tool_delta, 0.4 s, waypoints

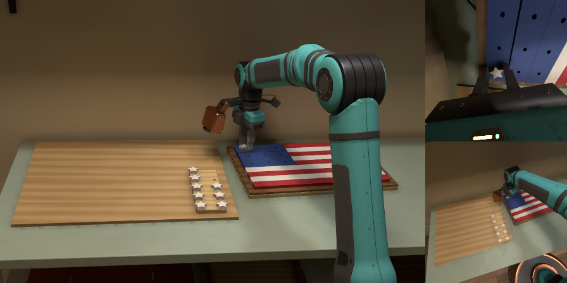R 139 780 1640, 0 100 0, 48 0 -88, 31. Camera 823, 2 43 90, 100 -5 0

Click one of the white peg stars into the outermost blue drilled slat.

R500500500500500500515
